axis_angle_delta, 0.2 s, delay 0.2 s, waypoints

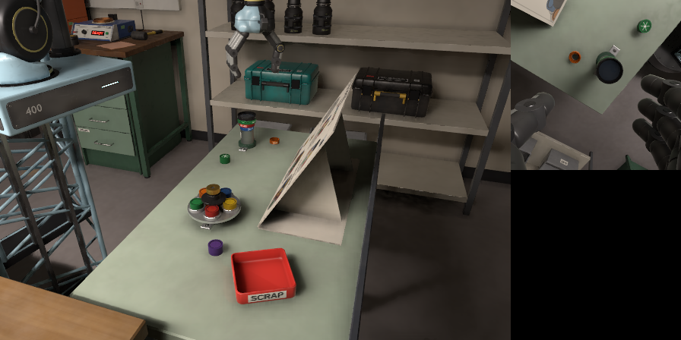R 377 526 255, 1 -1 -100, -73 -68 0, 101, tips 0 -62 176, 30 60 178, 0 62 178, -30 60 178. Camera 960 -489 553, -44 76 -49, 87 50 -1

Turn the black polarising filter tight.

position: 0.7 1.0 2.6; rotation: 0.01 0.01 1.00 2.3; gripper: 10.1; thumb: 0.0 0.0 0.0; index: 0.0 0.0 0.0; middle: 0.0 -0.2 0.0; ring: 0.0 0.0 0.0
